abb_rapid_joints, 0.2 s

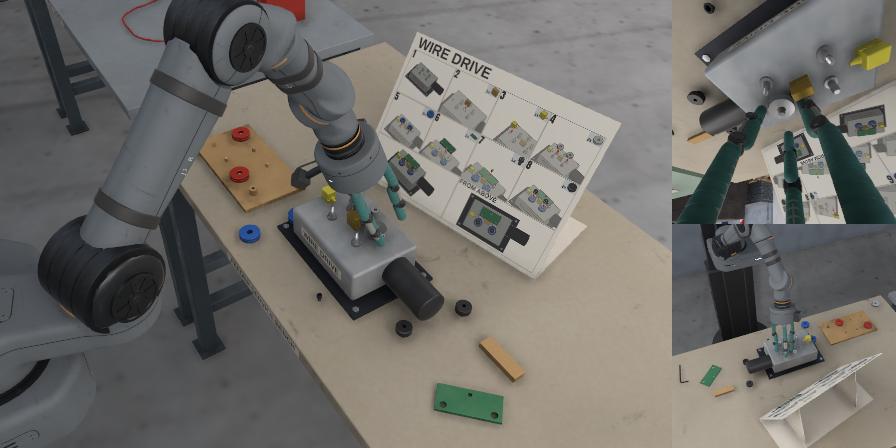R joints 18 -36 38 104 -38 26 24, 671 41 97, 36 -9 -93, -23 95 -19, 54. Torso joints 800. Base. Camera 161 -584 877, 39 60 -70, 84 -54 2
MoveAbsJ [18.0,-36.3,37.7,104.4,-38.2,26.0,24.0], vmax, fine, tool0;
g_MoveTo 54.1;
Set_torso [800.2];
Set_base [0.0,0.0,0.0];

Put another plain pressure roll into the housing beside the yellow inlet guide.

MoveAbsJ [17.7,-36.1,36.4,104.3,-37.1,27.4,22.1], vmax, fine, tool0;
Set_base [0.0,-0.2,0.0];
